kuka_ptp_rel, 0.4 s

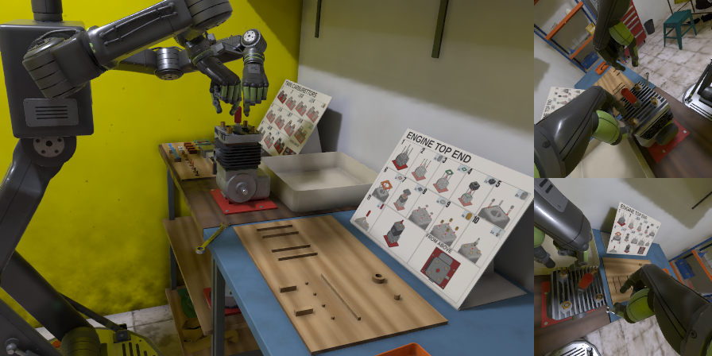R joints 116 16 -105 111 84 -99 133, 435 -53 295, 1 2 -100, 75 -66 -1, 11, tips 15 29 124, 15 66 125, 7 44 68, -10 41 61, -21 39 56. L joints 78 19 -58 63 104 -92 -59, 527 43 267, -7 -6 -100, 24 97 -8, 11, tips 15 -28 124, 16 -66 125, 7 -43 70, -10 -40 61, -22 -40 55. Torso joints 468. Base. Camera 102 -1226 559, 34 87 -35, 94 -35 4

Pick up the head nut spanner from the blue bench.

R: PTP_REL {A1 -4.44, A2 17.60, A3 3.21, A4 -2.46, A5 16.22, A6 3.21, A7 -17.47}
R: GRIP(10.9)
R: SET_middle({middle_x -0.9, middle_y -0.2, middle_z 5.2})
R: SET_ring({ring_x 0.1, ring_y -0.4, ring_z 2.6})
R: SET_little({little_x -0.5, little_y 0.4, little_z 2.5})
L: PTP_REL {A1 -0.50, A2 9.26, A3 1.63, A4 15.33, A5 -0.96, A6 4.35, A7 15.96}
L: GRIP(11.0)
L: SET_index({index_x 0.1, index_y 1.0, index_z 0.0})
L: SET_middle({middle_x 0.1, middle_y 0.9, middle_z 1.9})
L: SET_ring({ring_x 0.1, ring_y 0.2, ring_z 2.5})
L: SET_little({little_x 0.8, little_y 1.0, little_z 3.5})
